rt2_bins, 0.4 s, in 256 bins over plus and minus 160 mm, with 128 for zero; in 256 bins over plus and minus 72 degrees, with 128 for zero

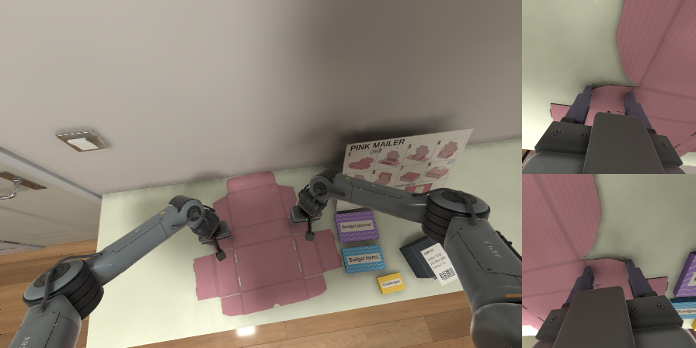R 363 -196 18, -9 5 -99, -5 -100 -5, 61. L 364 109 17, -8 -5 -100, 5 -100 4, 61. Base. Head -12 68. Camera 216 -12 927, 37 -8 -92, -21 -98 0

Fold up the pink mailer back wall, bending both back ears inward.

0 130 136 146 128 152 128 92 130 120 146 128 152 128 92 128 128 128 128 128
